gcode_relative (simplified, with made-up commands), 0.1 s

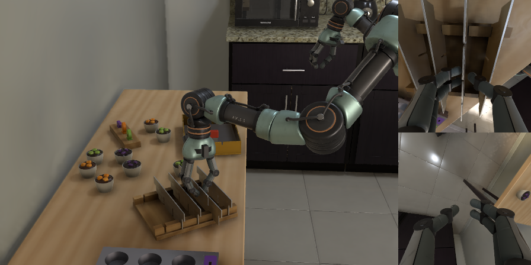R 535 -310 159, 26 14 -96, 45 86 24, 19, tips 0 -19 146, 12 18 147, -12 17 147. L 430 569 57, -8 11 -99, -43 -90 -7, 10, tips 0 14 146, 12 -13 146, -12 -13 147. Base. Camera -289 1441 756, 57 -70 -43, -78 -63 -2

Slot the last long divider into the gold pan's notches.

T1 G91 G1 X0.0 Y0.0 Z0.0 A0.0 B0.0 C0.0 S19.6
T2 G91 G1 X0.4 Y-0.4 Z0.0 A0.0 B0.0 C0.0 S10.1
